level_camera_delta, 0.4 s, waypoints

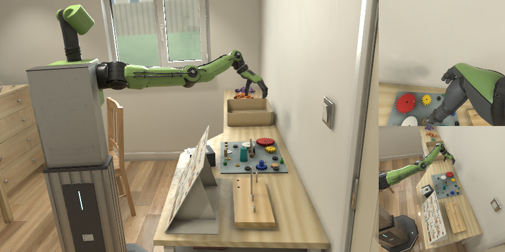R 324 416 1661, 5 100 7, 85 0 -53, 88, tips 15 -4 125, 21 98 125, 4 98 125, -12 99 122. Base. Camera 737, -2 32 95, 100 6 0

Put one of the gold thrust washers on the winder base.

R500500499500500500501t500500500m500499500r500500500 B383499506
